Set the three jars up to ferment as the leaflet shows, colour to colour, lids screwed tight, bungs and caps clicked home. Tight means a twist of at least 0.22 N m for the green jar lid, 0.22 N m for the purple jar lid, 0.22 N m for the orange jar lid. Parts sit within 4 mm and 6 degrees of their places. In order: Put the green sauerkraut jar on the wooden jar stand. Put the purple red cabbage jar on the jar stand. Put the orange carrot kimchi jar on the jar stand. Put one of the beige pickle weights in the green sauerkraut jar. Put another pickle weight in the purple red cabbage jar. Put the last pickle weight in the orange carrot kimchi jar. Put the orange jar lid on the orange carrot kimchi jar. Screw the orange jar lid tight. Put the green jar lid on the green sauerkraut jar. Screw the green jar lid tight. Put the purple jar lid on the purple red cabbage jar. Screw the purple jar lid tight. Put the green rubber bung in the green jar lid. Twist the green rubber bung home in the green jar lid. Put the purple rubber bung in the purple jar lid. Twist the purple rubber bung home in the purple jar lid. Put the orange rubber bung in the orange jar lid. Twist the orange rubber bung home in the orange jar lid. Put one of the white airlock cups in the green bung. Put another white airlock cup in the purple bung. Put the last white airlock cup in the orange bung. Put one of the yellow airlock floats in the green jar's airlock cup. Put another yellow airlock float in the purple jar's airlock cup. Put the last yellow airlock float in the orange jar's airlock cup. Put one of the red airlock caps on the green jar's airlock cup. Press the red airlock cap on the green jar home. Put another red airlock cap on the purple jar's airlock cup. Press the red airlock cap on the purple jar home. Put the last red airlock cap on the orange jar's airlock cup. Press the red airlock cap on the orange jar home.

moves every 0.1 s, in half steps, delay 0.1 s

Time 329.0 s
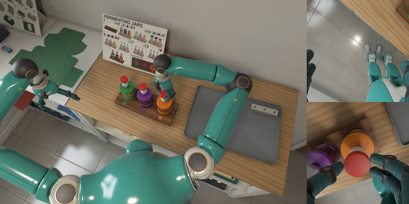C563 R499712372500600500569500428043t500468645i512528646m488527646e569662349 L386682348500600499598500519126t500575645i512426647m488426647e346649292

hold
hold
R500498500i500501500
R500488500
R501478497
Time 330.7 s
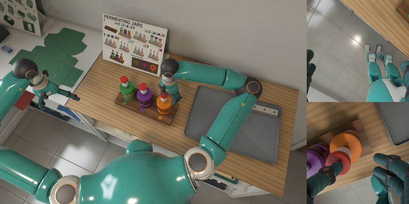C563 R505710367498600502569503428045t500469644i512531646m488532646e576661344 L386682348500600499598500519126t500575645i512426647m488426647e346649292

hold
Rt500496502
R504516499t500496503
R499490498491498493500t500495503
R493464492489498489500e473476513
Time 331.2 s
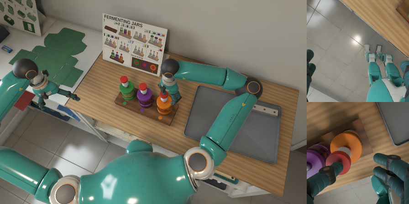C563 R505709366499600501570501428048t500467646i512531646m488532646e576661344 L386682348500600499598500519126t500575645i512426647m488426647e346649292

R481454462493500492500
R473462425t500501499
R473482407t500502498
R476496413
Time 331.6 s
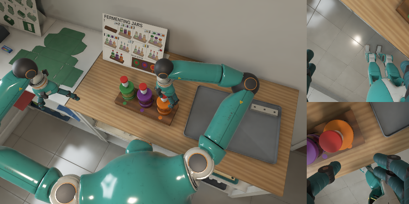C563 R500702353502600498570497428049t500466646i512531646m488532646e571655345 L386681348500600500598500519126t500575645i512426647m488426647e346649292

R480502437t500501499
R487504460t500501500
R493502481
R498500494
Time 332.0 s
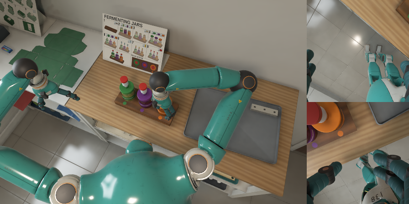C563 R497702343502600498570497428047t500467645i512531646m488532646e569653346 L386682348500600499598500519126t500575645i512426647m488426647e346649292

hold
hold
hold
hold
hold
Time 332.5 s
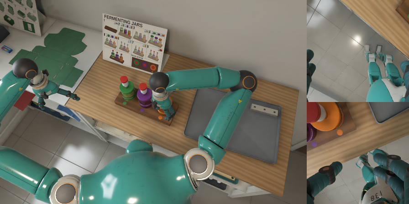C563 R497702343502600497570497428047t500468645i512531646m488532646e569653346 L386682348500600499598500519126t500575645i512426647m488426647e346649292

hold
hold
hold
hold
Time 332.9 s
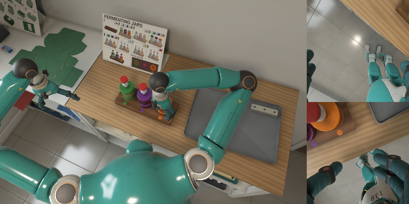C563 R497702343502600497570497428047t500468645i512531646m488532646e569653346 L386682348500600499598500519126t500575645i512426647m488426647e346649292

hold
hold
hold
hold
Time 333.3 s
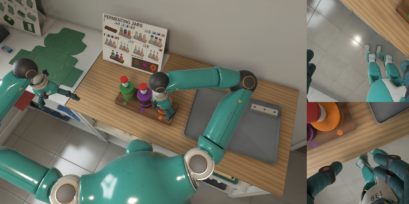C563 R497702343502600497570497428047t500468645i512531646m488532646e569653346 L386682348500600499598500519126t500575645i512426647m488426647e346649292

done
